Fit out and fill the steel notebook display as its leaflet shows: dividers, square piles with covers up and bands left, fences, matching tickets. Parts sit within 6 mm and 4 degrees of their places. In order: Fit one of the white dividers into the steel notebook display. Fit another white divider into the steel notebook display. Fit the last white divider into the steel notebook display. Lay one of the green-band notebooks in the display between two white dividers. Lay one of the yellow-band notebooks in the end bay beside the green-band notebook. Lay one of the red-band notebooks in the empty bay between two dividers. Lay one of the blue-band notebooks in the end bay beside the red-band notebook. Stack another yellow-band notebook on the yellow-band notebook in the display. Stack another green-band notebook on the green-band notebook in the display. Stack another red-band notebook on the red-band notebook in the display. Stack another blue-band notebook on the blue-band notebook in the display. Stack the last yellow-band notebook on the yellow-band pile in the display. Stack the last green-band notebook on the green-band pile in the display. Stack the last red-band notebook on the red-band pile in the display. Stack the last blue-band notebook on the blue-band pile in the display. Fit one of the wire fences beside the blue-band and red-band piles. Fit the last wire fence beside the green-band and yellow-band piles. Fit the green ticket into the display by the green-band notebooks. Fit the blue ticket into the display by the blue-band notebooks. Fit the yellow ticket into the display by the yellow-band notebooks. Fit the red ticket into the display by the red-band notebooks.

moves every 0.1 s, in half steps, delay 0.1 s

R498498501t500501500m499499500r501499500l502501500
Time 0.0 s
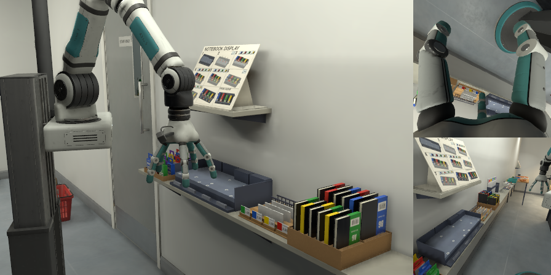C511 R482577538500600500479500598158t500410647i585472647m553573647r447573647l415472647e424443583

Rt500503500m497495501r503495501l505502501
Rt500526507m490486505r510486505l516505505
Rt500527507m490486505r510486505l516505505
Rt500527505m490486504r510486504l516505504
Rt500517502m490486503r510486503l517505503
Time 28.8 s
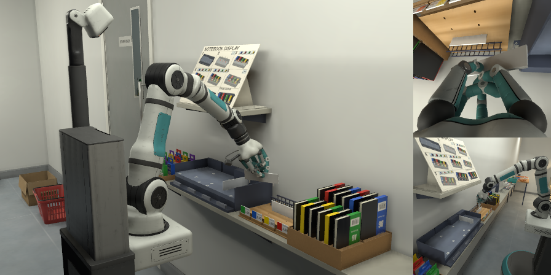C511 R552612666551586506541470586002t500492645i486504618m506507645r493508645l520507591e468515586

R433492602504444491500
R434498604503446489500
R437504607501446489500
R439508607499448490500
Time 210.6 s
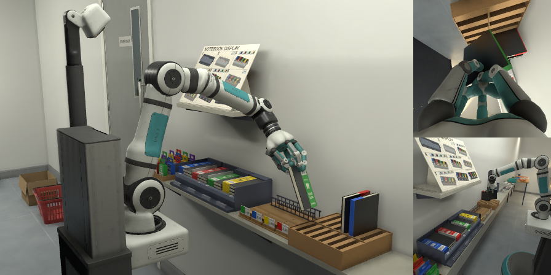C511 R573595610546576454570437466017t500491645i485504616m511517645r489517645l520508590e469514580

R437498609501468487500
R437498609501468489500
R435498610503466489500
R435500608503464489500
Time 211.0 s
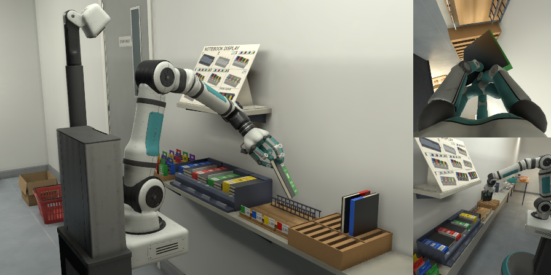C511 R560595636563570467570430484017t500491645i485504616m511517645r489517645l520508590e462513582

R434500606505464488500
R434502606505464488500
R434502606507464488500
R434504604507464488500
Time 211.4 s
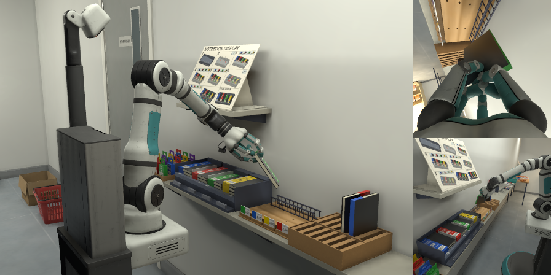C511 R546595661576564488565424500017t500491645i485504616m511517645r489517645l520508590e458513584

R431506602505462488500
R431506602505460488500
R431508602507460490500
R429510603508460492500
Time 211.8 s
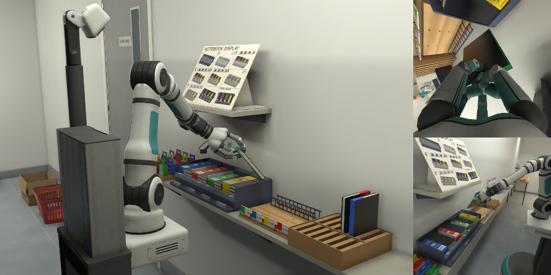C511 R532596682581558510557419513017t500491645i485504616m511517645r489517645l520508590e456514588

R429512601508460492500
R430516597507462494500
R437516586507466496500
R449514570506472498500
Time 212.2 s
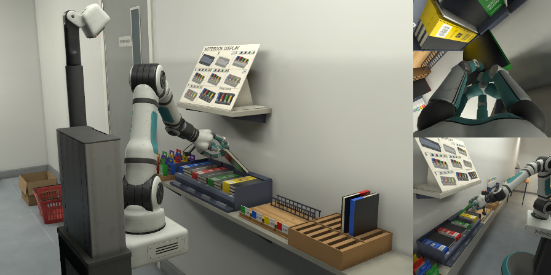C511 R514600708577552538545414525017t500491645i485504616m511517645r489517645l520508590e454516596

R473508537504482499500
R494500510
hold
hold
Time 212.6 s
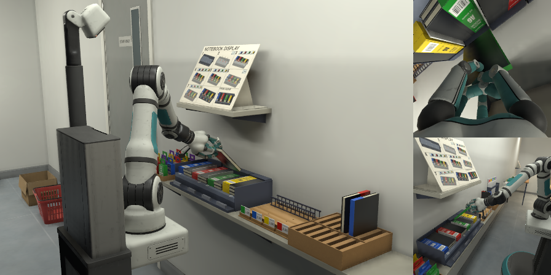C511 R509602716572550547542414528017t500491645i485504616m511517645r489517645l520508590e453517599

hold
hold
R501496496
R503496495
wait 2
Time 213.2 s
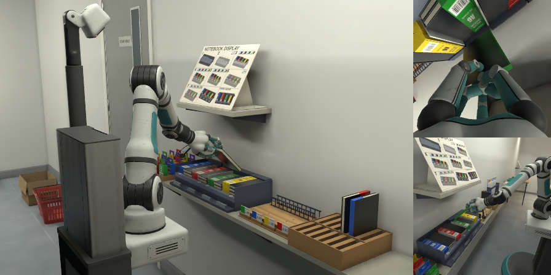C511 R509602716572550547542414528017t500491645i485504616m511517645r489517645l520508590e453517599

hold
R496520493
R493544491
R492548492501498498500
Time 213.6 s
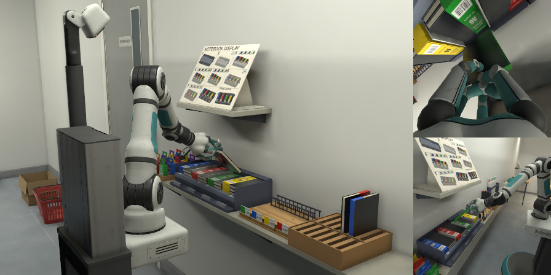C511 R509605715572550547542414528017t500491645i485504616m511517645r489517645l520508590e454518600

R489540491
R481540485503500497500
R474542480505500495500
R473550478504500493500i497503496
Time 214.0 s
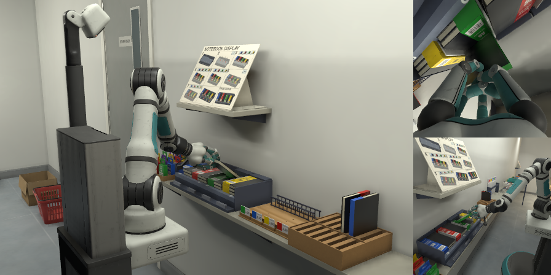C511 R506615713573548549540412526016t500491645i485503616m511517645r489517645l520507590e453519604

R478552481505500495500i496506492
R482552486503500495500i497504495m494490494r506490494
R486550487503500495500t500519486i498502496r505491495
R492544492503500497500t500520485i498501497m496491496r504491496
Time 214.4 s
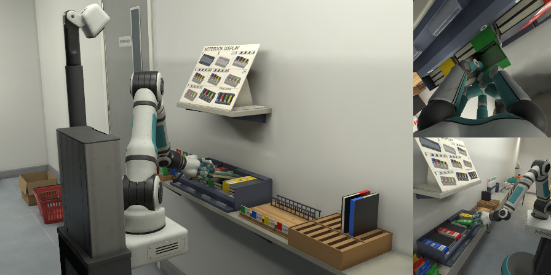C511 R501626710576542550535409524015t500489647i485505616m509515644r491515644l520508590e451522610

R496534493501500498500m497491496r503491496
R498518494
R499506496
Ri497504494
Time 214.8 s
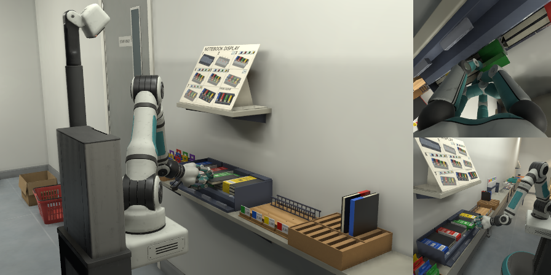C511 R500632709577539551532408522016t500489647i484503616m508516644r492516644l520507590e451526616

Ri496505491
Rt500506494i497503495m504506499r496506499
Rt500487502i498502497m506505499r494505499
Rm507503499r493504499
Rt500488502m509505500r491505500
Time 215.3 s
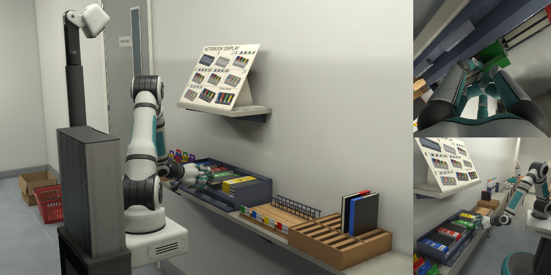C511 R500633709576540551533408523025t500484647i485504616m512520643r488520643l520508590e451526616

Rt500487501m505505502r495505502
Rt500492500m502503503r498503503
Rt500498499m499500503r501500503
Rt500505497m499499502r501499502
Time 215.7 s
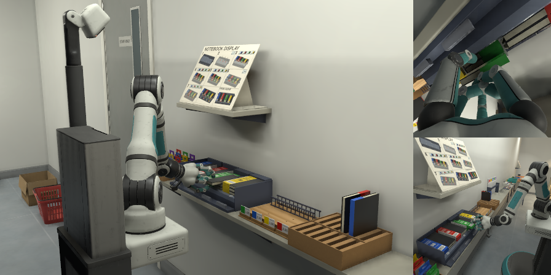C511 R500633709576541550533409523044t500470649i485504616m518524645r482524645l520508590e451526616

Rt500508496
Rt500507497
Rt500503499
Rt500500501
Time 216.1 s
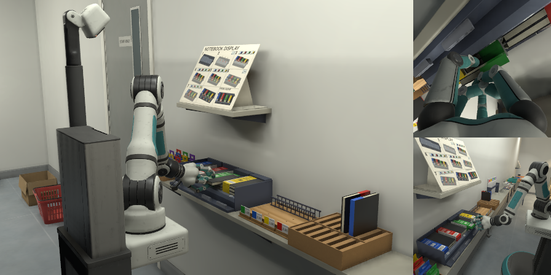C511 R500633709576541550533409523037t500478645i485504616m517523646r483523646l520508590e451526616

Rt500497502
R497498497
R484500486
R471500477
R472488481
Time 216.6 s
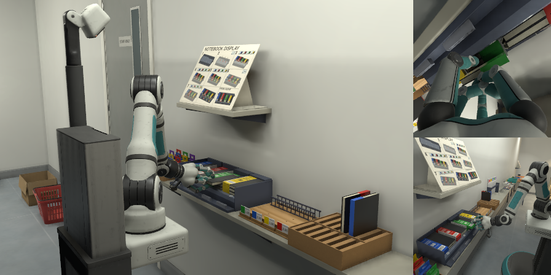C511 R499633708576541550533409523038t500476646i485504616m517523646r483523646l520508590e450526615

R484476488
R502472499
R515476510
R525486516
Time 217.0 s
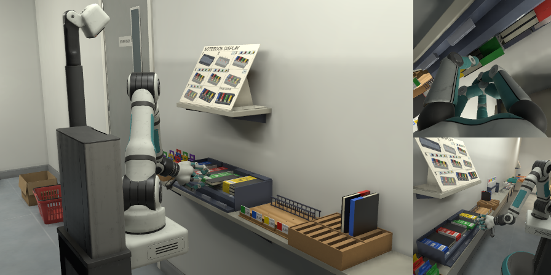C511 R495629706576540551533409523038t500476647i485504616m517523646r483523646l520508590e449523611

R533494520
R537498521t500501499
R535498519t500503498
R527496515t500505497
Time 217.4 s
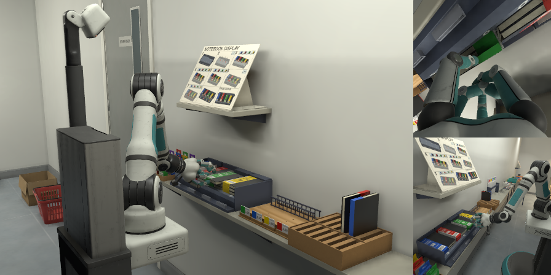C511 R502628710576541550533409523039t500475647i485504616m517523646r483523646l520508590e451524613

R520496511t500506497
Rt500505498
Rt500503500
R500496500t500500502
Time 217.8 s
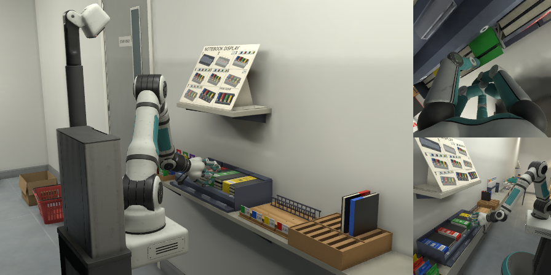C511 R506628713576541550534409523036t500479644i485504616m517523646r483523646l520508590e453525615

Rt500497503
Rt500494503
Rt500494502
hold
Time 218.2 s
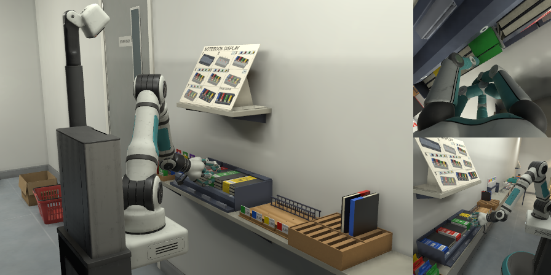C511 R506628713576541550534409523038t500476647i485504616m517523646r483523646l520508590e453525615

R495494495t500497500
R474486480t500500498
R464476467501506504500t500503497
R481472455501516510500t500502499
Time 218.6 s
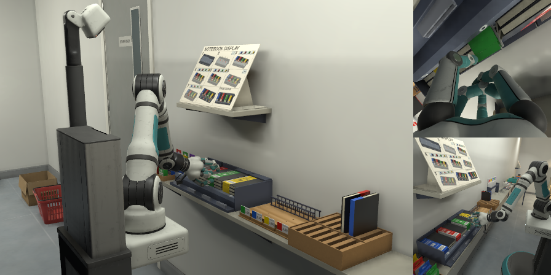C511 R504626712576541550533409523040t500473647i485504616m517523646r483523646l520508590e452524613

R513472449499526517500t500501501
R550474434497536519500
R576474423497544519500
R589476419499544519500
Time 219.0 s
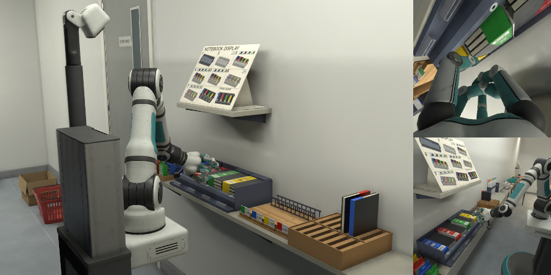C511 R506621700579549536547413516039t500475646i485504616m517523646r483523646l520508590e452519604

R593478418499540517500
R596480419498538515500
R596482419498538515500
R596484419500538515500
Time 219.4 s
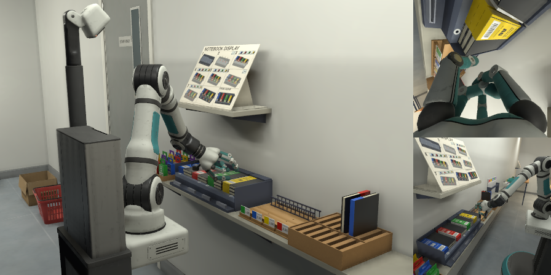C511 R526617682579560511561421500039t500475647i485504616m517523646r483523646l520508590e457516597

R596484419500536515500
R595484417500534515500
R595482417501534512500
R593482418503534512500
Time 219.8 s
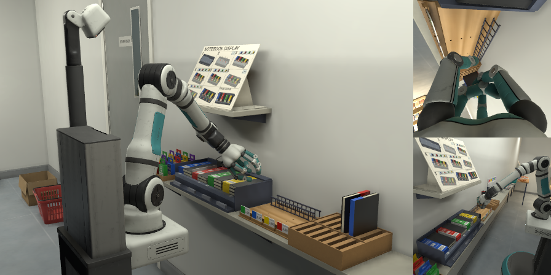C511 R547614663571570490568428483039t500475647i485504616m517523646r483523646l520508590e463516593

R593484418504532513500
R595482415504532513500
R594480413503532512500
R593480416505530511500
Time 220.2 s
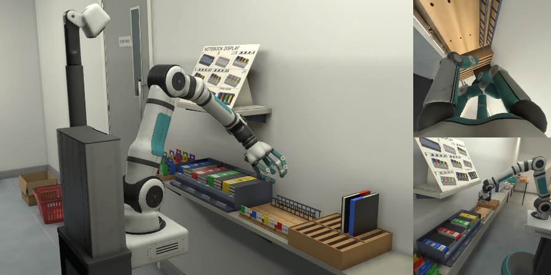C511 R568611645559577476568436464039t500475647i485504616m517523646r483523646l520508590e471517591

R593480416508528512500
R592480414510528512500
R592480412509528510500
R589480411511526509500
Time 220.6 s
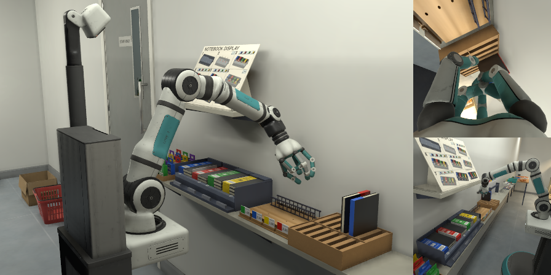C511 R588607626545584468564446445039t500475647i485504616m517523646r483523646l520508590e482521590

R589480411512524507500
R589480411514522506500
R586482414516520504500
R574486423515516502500
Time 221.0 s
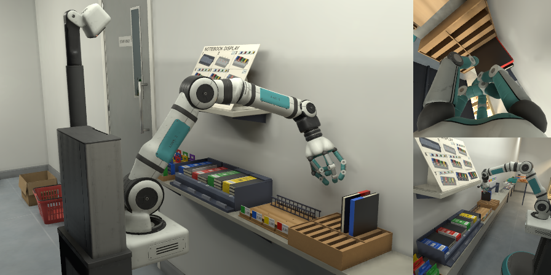C511 R608603607532590470555456429039t500475647i485504616m517523646r483523646l520508590e496527586

R556488441510512499500
R528492467506506498500
hold
R498496501
